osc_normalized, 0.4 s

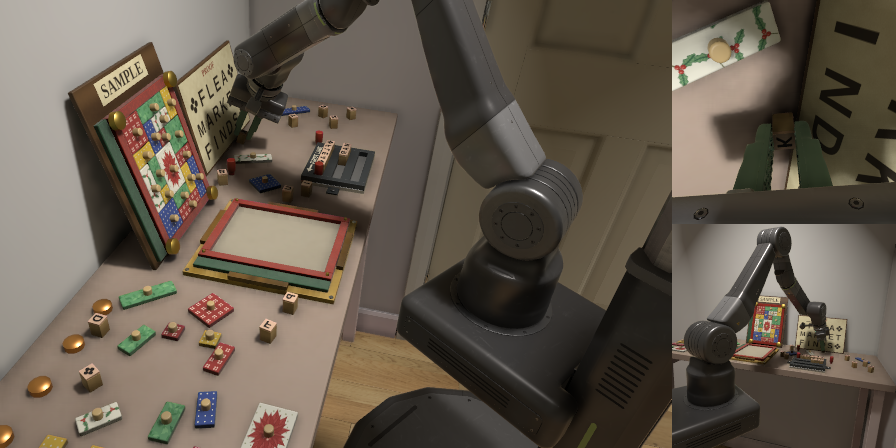R 690 72 33, 42 9 -90, 62 70 35, 16. Camera -216 677 575, 57 -58 -58, -67 -74 7

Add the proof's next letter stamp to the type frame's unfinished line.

[-0.212, -0.063, 0.285, -0.008, 0.013, -0.029, 0.99]
